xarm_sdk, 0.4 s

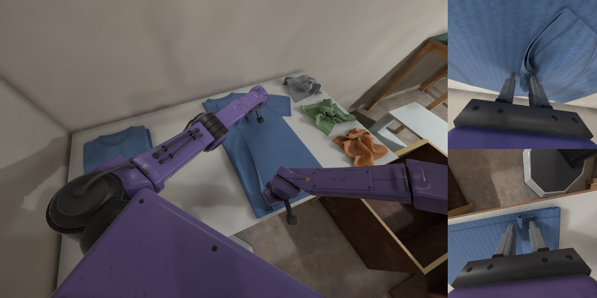R 348 -42 824, 0 -1 -100, -77 64 0, 30. L 735 258 826, 33 41 -85, -78 63 0, 30. Base. Head 29 57. Camera 111 33 1471, 47 26 -84, 48 -88 0
right.set_servo_cartesian([348.3, -42.2, 823.9, -179.7, -0.5, -129.6])
right.set_gripper_position(270)
left.set_servo_cartesian([734.6, 257.8, 826.3, 179.8, 31.8, -129.2])
left.set_gripper_position(271)
base.move(0.0, 0.0, 0.0)
head.move(28.6, 57.4)

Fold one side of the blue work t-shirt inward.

right.set_servo_cartesian([363.9, -54.3, 821.9, -179.7, -0.5, -129.6])
left.set_servo_cartesian([735.2, 257.7, 828.2, 179.8, 31.8, -129.2])
